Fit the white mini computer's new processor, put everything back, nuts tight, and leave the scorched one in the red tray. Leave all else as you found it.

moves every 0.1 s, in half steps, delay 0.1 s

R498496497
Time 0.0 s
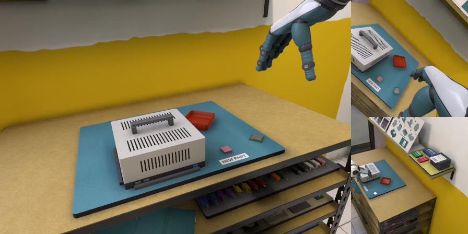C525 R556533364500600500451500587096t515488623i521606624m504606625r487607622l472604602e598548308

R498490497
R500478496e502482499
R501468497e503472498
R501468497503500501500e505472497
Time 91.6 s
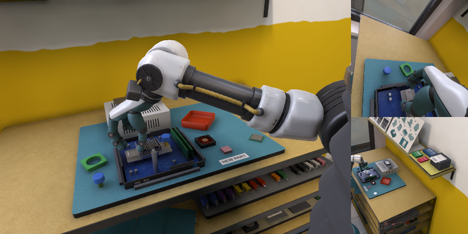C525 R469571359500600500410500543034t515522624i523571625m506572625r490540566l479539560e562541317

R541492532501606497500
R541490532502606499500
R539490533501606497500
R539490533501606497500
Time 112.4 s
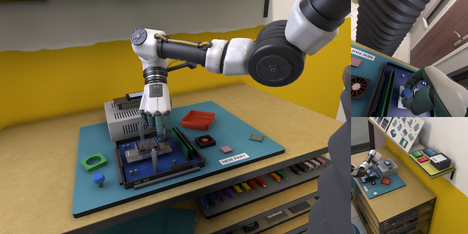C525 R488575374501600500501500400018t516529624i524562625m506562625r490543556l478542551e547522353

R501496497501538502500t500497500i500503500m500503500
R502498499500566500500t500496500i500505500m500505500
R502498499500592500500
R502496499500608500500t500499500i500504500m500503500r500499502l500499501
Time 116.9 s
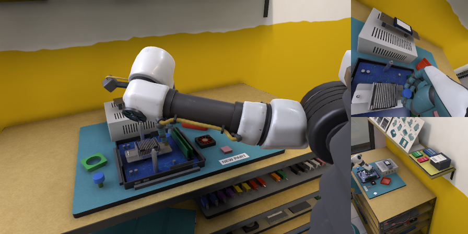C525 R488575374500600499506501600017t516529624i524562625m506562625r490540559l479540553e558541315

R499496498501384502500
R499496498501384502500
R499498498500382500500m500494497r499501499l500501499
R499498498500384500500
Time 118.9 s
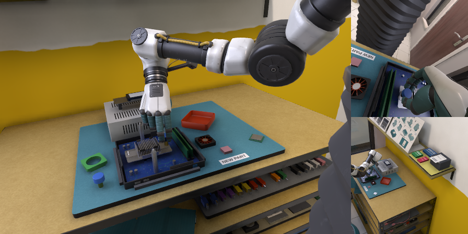C525 R488575374500600500502500400017t516530624i524562625m506562625r490542556l478542551e547522353

R501496497500504500500t500502500i500499500m500499500r500499500
R501496497500512500500t501498500i500502500m500501500
R501496497500524500500t501497500i500504500m500503500
R501498497500542500500t500496500i500504500m500504500
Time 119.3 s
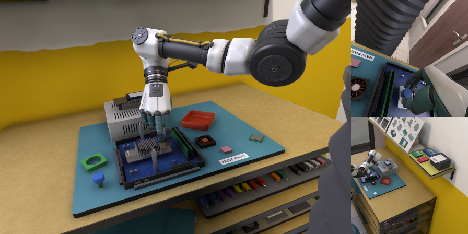C525 R488574374500600500499500400020t516528625i524563625m506563626r490542556l478542551e548522353

R502498499500572500500i500503500m500504500
R502498499501598502500t500499500i500502500r500500502l500499501
R503496498501610502500m500502500r500500504l500498504
R503496496500610500500i500501500
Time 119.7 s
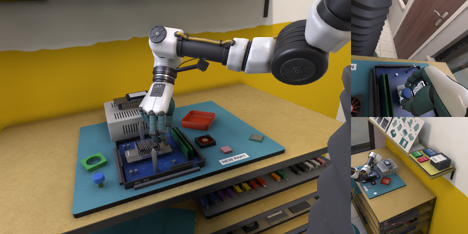C525 R488575375501600500455501411027t516525625i524567625m506566625r490542557l478542551e563523357

R501496497500606500500m500502500r500500502l501499503
R498498497501604502500r500499502
R496498497501602502500t499500500r500500502l501500502
R498498497501602502500r500500502l501499502
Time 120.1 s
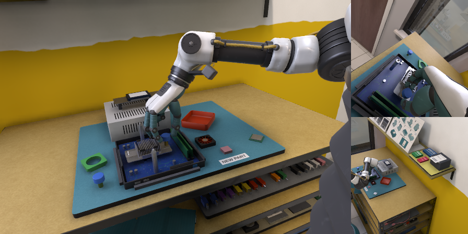C525 R488575375501600500407501464029t516525625i524568625m506569625r490541561l478540555e583524356

R499496498501604502500i500501500r500500502l500499503
R499498498503604501500r500500502
R500498500502608499500r500500502
R500498500502610499500r500500502l500500501
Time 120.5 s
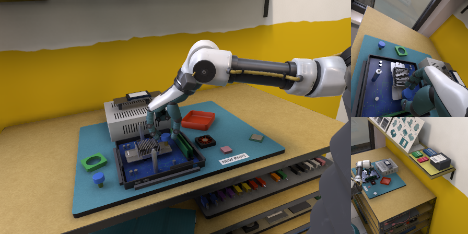C525 R488574374500600499405500532029t515525625i524569625m506569625r490541563l478539558e586533341

R500500500502612499500
R499500498503612496500r500499501l501500501
R499498498503612496500r500499501
R499498498501612497500
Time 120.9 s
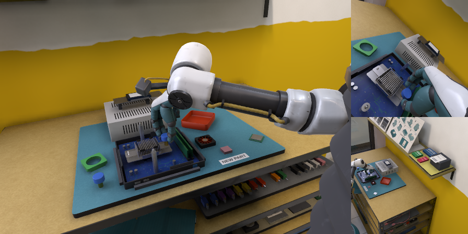C525 R488575375499600499453500588029t515525625i524569625m506569625r490541565l478539559e573541321

R499498498501612497500
R499498498501612497500
R501496497501612497500
R501496497501612497500
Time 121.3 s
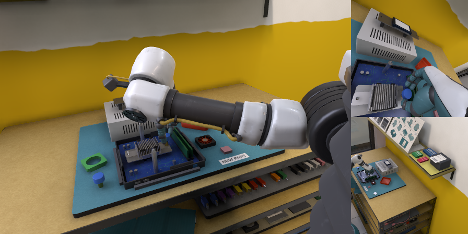C525 R488575375499600500527501596029t515525625i524569625m506569625r490540566l479539560e553540315

R500494496501582497500
R501494497501542497500
hold
hold
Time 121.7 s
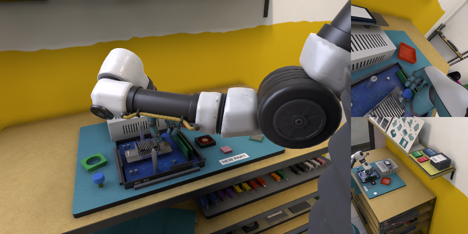C525 R488575375500600501574499567029t514525624i524569625m506569625r490540566l479539560e539534319

hold
hold
Rt500503500i500498500m500498500
Rt500505500i500495500m500495500
Rt500505500
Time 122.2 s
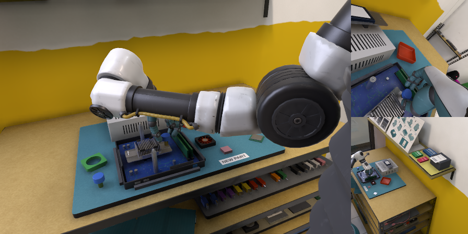C525 R488575375501600500574499567028t515526625i524569625m506569625r490540566l479539560e539534319

Rt500500499i500495500m500495500
Rt500499499i500495500m500495500
Ri500495500m500495500
Ri500495500m500501500
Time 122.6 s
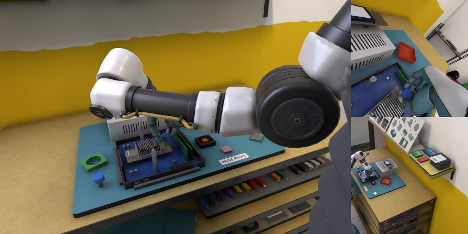C525 R488575375501600500574499567021t515527624i524562625m506563625r490540566l479539560e539534319

Rt501504499i499499499m500499499
Rt501510498i499498499m500496498r500500498l500501498
Rt501510498r500500497l501500497
R501496497498498501500i499496499r500500497l501500497
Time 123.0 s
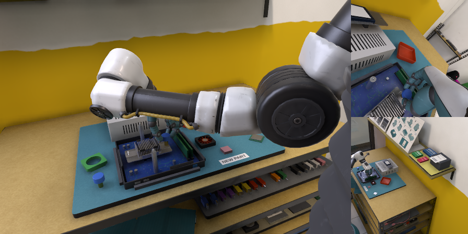C525 R488575375501600500574499567019t515528624i524561625m507562625r490540565l479539558e539534319

R501496497498468501500i499495498m499495498r500500497l501500497
R501496497500426500500r500500497
R501496497501394502500r500500497l500500498
R501496497501384502500t500509498r500500497l500500498
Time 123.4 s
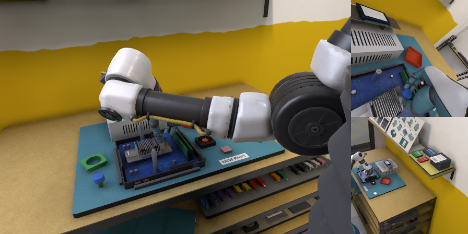C525 R488575375501600500550500587018t516528624i524561625m506562625r490540561l479539555e544536317

R501496497500384500500t500510497i499494498m500495498l500500498
R501496497500382500500t499512497m500494498r500501497l500501498
R501496497501384502500i499493498
R501496497501384502500l500501499
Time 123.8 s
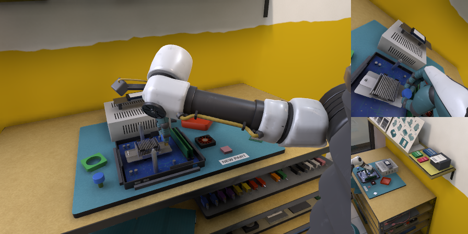C525 R488575375501600499473501596018t516529624i524561625m506562625r490540558l479540552e564542317

R501496497501382502500r499501499l500501499
R499496498500384500500
R499496498498386501500
R501496497498390501500t498512497r500502499l500501499
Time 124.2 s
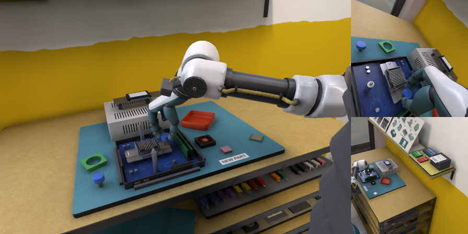C525 R488575374501600501412500548017t516529624i524561625m506562625r490541557l478541551e582538333

R501496497498394501500
R500496500497396499500
R500496500497398499500
R500496500497398499500
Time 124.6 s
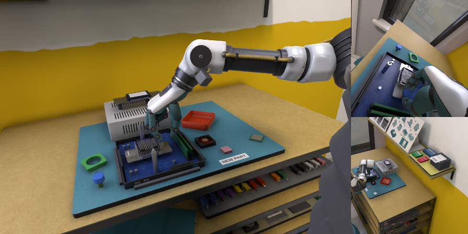C525 R488575374501600501403501477017t514529624i524561625m506562625r490543556l478542550e586527352

R500496500499398498500
R500496500499394498500
R500496500497388499500
R500496500497384499500
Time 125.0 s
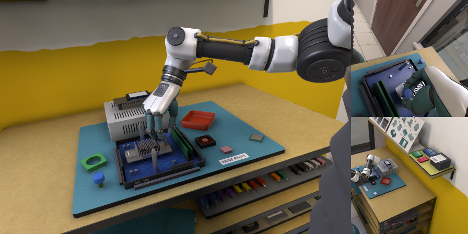C525 R488575374500600501441501419017t514529624i524561625m506562625r490543556l478542550e572523358

R500496500499388498500
R501492497499430498500
R501488497499478498500
R502486499501510497500
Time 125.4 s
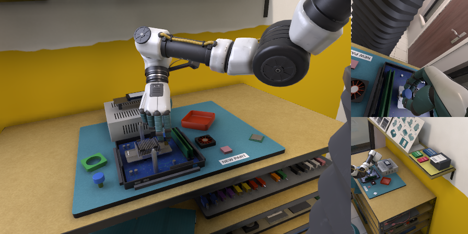C525 R488574374499600500498500400017t514529624i524561625m506562625r490543556l478542550e550522353

R502486499499518498500t501507498i499496499m500495498
R502488499500514500500
hold
R501496497
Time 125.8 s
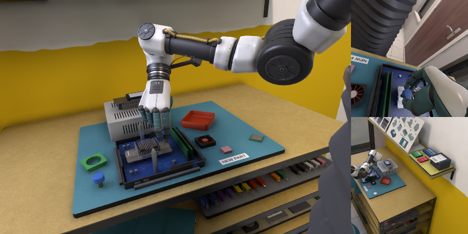C525 R488573374500600500488500401018t514528624i524561625m506562625r490543556l478542550e552522355

hold
hold
R501490497
R503482498
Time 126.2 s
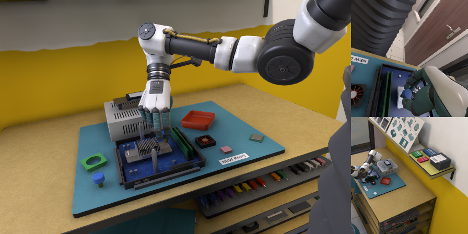C525 R488573374500600500488500401018t514528624i524561625m506562625r490543556l478542550e552522355

R515470506500504500500
R532464516500508500500
R557470532500516500500
R580486544500520500500t501509498m500495498
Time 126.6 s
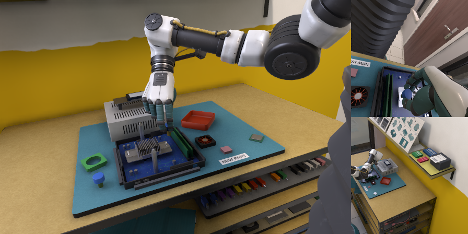C525 R492567377500600500485500401018t514528624i524561625m506562625r490543556l478542550e557521358

R594502553500524500500
R595514554500524500500
R591526552500524500500
R585532549500522500500
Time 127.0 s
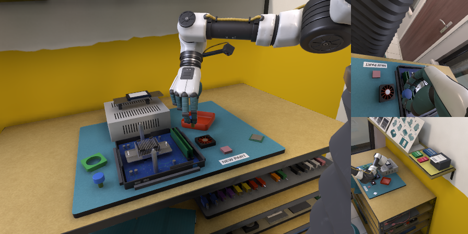C525 R510569387500600500469500405018t514528624i524561625m506562625r490543556l478542550e578511370

R574542541500520500500
R557544532500514500500
R535536517500508500500
R512522505
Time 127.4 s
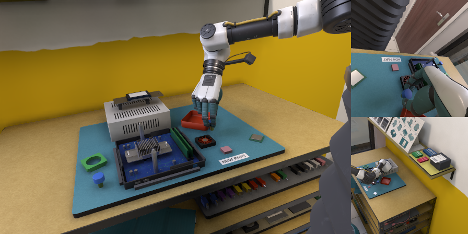C525 R523577395500600500458500409018t514528624i524561625m506562625r490543556l478542550e590502374

R501514497
R498512497
hold
hold
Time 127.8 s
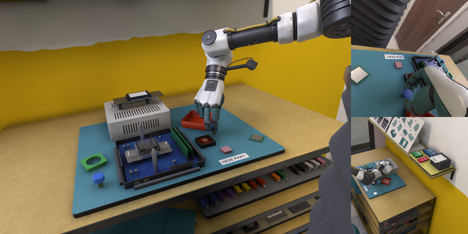C525 R524581396500600500457500410018t514528624i524561625m506562625r490543556l478542550e589505372

hold
R499498498
hold
Rt501504499i500498499m500497499
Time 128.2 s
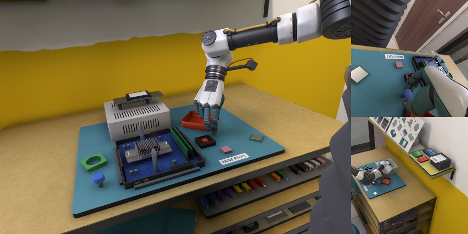C525 R524581396500600500457500410018t514528624i524561625m506562625r490543556l478542550e589505372

Rt500499500i500499500m500499500
Rt500498500i500502500m500502500
Rt500496500i500505500m500505500
Rt500490500i500514500m500513500r500499502l500499501
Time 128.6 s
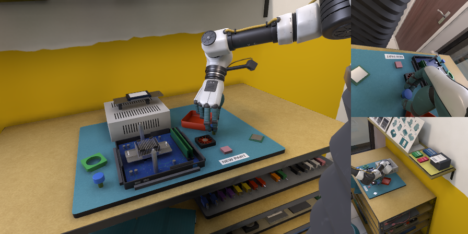C525 R524581396500600500457500410021t514526624i524562625m506563625r490543556l478542550e589505372

Rt501480500i500524500m500523500r500497503l501498505
Rt501485500r500498506l500499504
Ri500511500r500499504l501499506
Rm500503500
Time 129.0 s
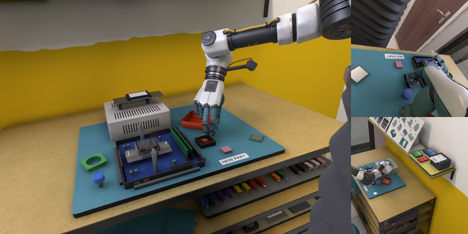C525 R524581396500600500457500410061t515509624i524585625m506585625r490540560l478540555e589505372

Rr500500502l501499503
Rr500500502
Rr500500502l500500501
R501492497r500500502l500500501
R501486497r500500502
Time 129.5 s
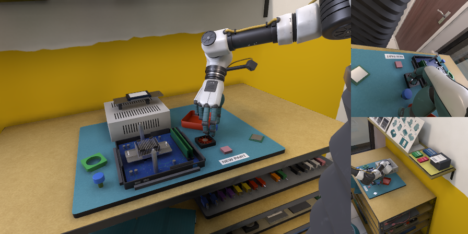C525 R524581396500600500457500410064t515507624i524587625m506587625r490540564l479539559e589505372

R490472494500514500500r500500502
R472458486500540500500
R458454475500560500500
R453468469500568500500
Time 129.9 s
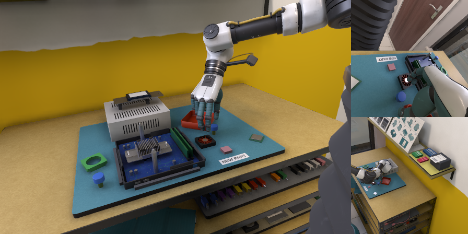C525 R521576394500600500443500418064t515507624i524587625m506587625r490540566l479539559e592500375

R451484470500568500500
R449490471500570500500
R452492472501568502500
R454492471501564502500
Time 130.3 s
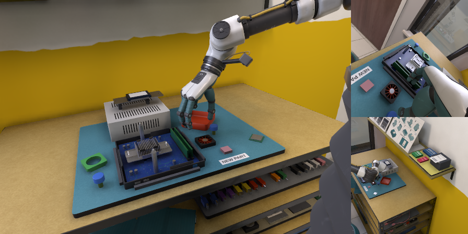C525 R511572389501600500412501453064t515507624i524587625m506587625r490540566l479539559e598491377

R454492471501562502500
R452492472501564502500
R453492474501566502500
R450492473501568502500
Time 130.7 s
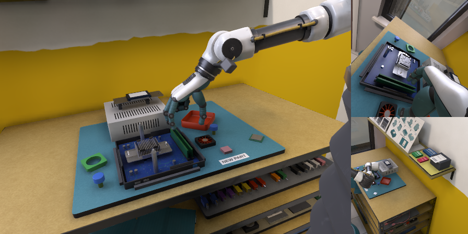C525 R502571384501600500400501494064t515507624i524587625m506587625r490540566l479539559e602502370

R449492474500570500500
R449492474500568500500
R450494473502568499500
R450494473502570499500
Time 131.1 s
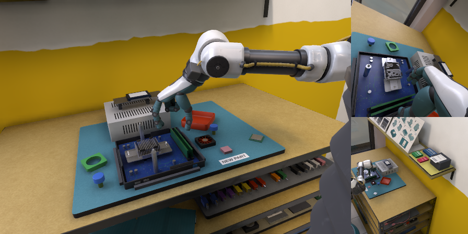C525 R493570379500600499408500540064t515507624i524587625m506587625r490540566l479539559e594526351

R449494471502570499500
R449494471502570499500
R451496470501568497500
R452500472499568498500
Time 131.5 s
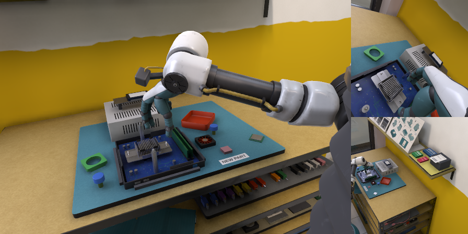C525 R483569374499600500437500578064t515507624i524587625m506587625r490540566l479539559e573540327

R456500474499558498500
R474500482502536499500
hold
hold
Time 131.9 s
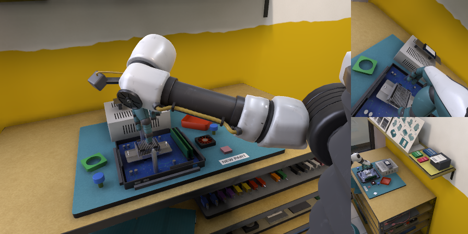C525 R476569370500600500466500594064t515507624i524587625m506587625r490540566l479539559e555540314

hold
hold
R499496498
R499500498
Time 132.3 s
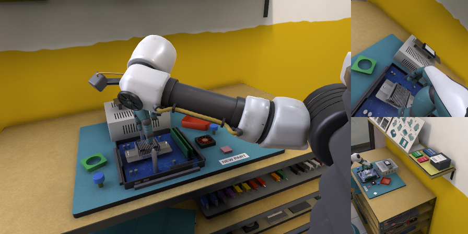C525 R476569370500600500466500594064t515507624i524587625m506587625r490540566l479539559e555540313

R497514499
R497526499
R500532500
R502530499
